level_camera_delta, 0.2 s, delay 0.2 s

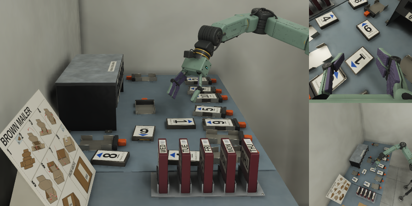R 98 443 1395, -42 77 -49, -76 0 65, 81. Base. Camera 549, 0 32 95, 100 0 0

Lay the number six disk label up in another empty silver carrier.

R456515449500441500500 B500500500
